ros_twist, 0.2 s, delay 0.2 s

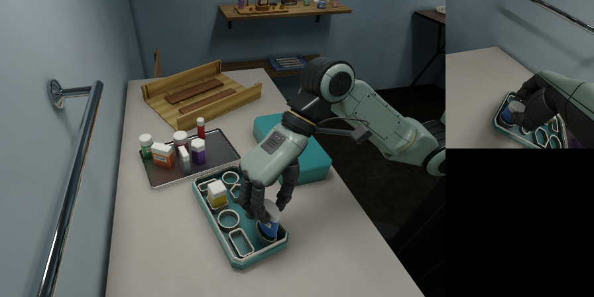R 592 43 107, -5 17 -98, 96 28 0, 21, tips 20 35 148, 31 75 150, 7 75 150, -14 52 67. Base. Camera 739 336 553, -13 -73 -67, -99 17 0

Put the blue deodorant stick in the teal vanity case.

twist: {linear: {x: -0.004, y: 0.003, z: -0.013}, angular: {x: -0.07, y: -0.10, z: 0.05}}
gripper: {position: 0.006}
thumb: {thumb_x: 0.000, thumb_y: 0.000, thumb_z: 0.000}
index: {index_x: 0.000, index_y: 0.000, index_z: 0.000}
middle: {middle_x: 0.000, middle_y: 0.000, middle_z: 0.000}
ring: {ring_x: 0.000, ring_y: 0.000, ring_z: 0.000}
cmd_vel: {linear: {x: 0.000, y: 0.000}, angular: {z: 0.00}}
